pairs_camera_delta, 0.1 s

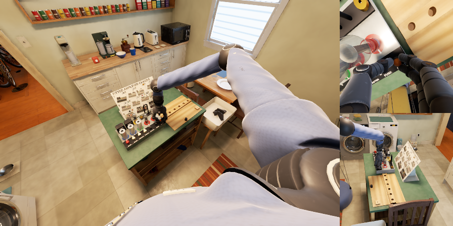R -84 61 993, -1 65 76, 100 -4 4, 11, tips 0 -19 176, 15 14 178, -15 16 178. Base. Head -17 49. Camera 1720, 1 -65 -76

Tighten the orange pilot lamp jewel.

position x=+0 y=+1 z=-1 rotation rx=-0.4 ry=-13.4 rz=-15.5 grip=+7 thumb thumb_x=+0 thumb_y=-4 thumb_z=+0 index index_x=+0 index_y=+4 index_z=+0 middle middle_x=+0 middle_y=+5 middle_z=+0 | base forward=+0 left=+0 turn_left=+0.0
